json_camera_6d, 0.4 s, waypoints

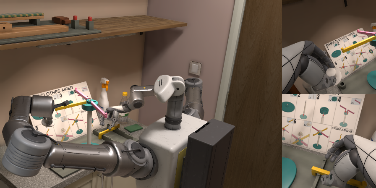R -198 178 1823, -43 90 -1, -74 -35 57, 43, tips 14 21 134, 26 80 135, 7 80 135, -11 44 71. L -397 105 1369, 1 66 75, 54 63 -56, 20, tips 15 -31 133, 25 -66 135, 7 -67 135, -11 -46 60. Base. Camera 922, 8 -93 -36
{"right": {"position": [-0.198, 0.178, 1.823], "rotation": [-0.513, -0.255, -0.819, -0.743, -0.346, 0.573], "gripper": 0.043, "thumb": [0.014, 0.021, 0.134], "index": [0.026, 0.080, 0.135], "middle": [0.007, 0.080, 0.135], "ring": [-0.011, 0.044, 0.071]}, "left": {"position": [-0.397, 0.105, 1.369], "rotation": [0.841, -0.410, 0.352, 0.540, 0.627, -0.561], "gripper": 0.020, "thumb": [0.015, -0.031, 0.133], "index": [0.025, -0.066, 0.135], "middle": [0.007, -0.067, 0.135], "ring": [-0.011, -0.046, 0.060]}, "base": [0.000, 0.000, 0.000]}

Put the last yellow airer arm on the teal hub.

{"right": {"position": [-0.199, 0.182, 1.824], "rotation": [-0.515, -0.251, -0.820, -0.743, -0.347, 0.573], "gripper": 0.040, "thumb": [0.014, 0.024, 0.134], "index": [0.025, 0.076, 0.135], "middle": [0.007, 0.077, 0.135], "ring": [-0.011, 0.044, 0.070]}, "left": {"position": [-0.397, 0.105, 1.369], "rotation": [0.841, -0.410, 0.352, 0.540, 0.627, -0.561], "gripper": 0.005, "thumb": [0.010, -0.051, 0.128], "index": [0.023, -0.055, 0.131], "middle": [0.007, -0.060, 0.132], "ring": [-0.011, -0.045, 0.061]}, "base": [0.000, 0.000, 0.000]}
